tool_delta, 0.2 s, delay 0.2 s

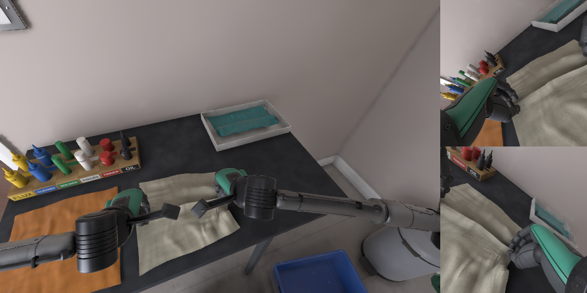R 16 498 266, -6 100 2, -31 -4 95, 0, tips 18 42 123, 21 56 123, 5 46 115, -10 42 60, -22 40 55. L -179 486 204, 4 100 5, 32 3 -95, 4, tips 16 -39 124, 21 -65 125, 4 -52 124, -10 -40 66, -21 -39 60. Base. Head -9 41. Camera 512, 1 74 68, 100 -2 0

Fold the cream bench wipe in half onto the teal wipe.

R500500500t500513495i499489495m500495497r500500500l500500500 L500500500500500500520t499509500i499486500m500488500r500500500l500500500 B500500500 E499500
